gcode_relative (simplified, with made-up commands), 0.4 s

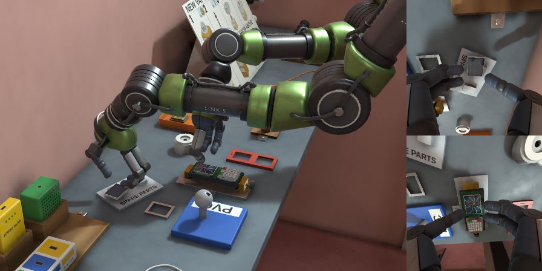R 512 152 61, 2 1 -100, 0 -100 -1, 30, tips 0 -24 129, 12 23 131, -12 23 131. L 654 283 45, 1 -1 -100, 99 -14 1, 33, tips 0 26 130, 12 -25 131, -12 -25 131. Camera 157 1151 712, 30 -82 -49, -94 -35 2

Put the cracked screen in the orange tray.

T1 G91 G1 X-1.3 Y-0.2 Z0.0 A-0.3 B-0.2 C0.0 S30.7
T2 G91 G1 X-0.4 Y-0.2 Z0.3 A0.0 B0.0 C0.0 S33.1
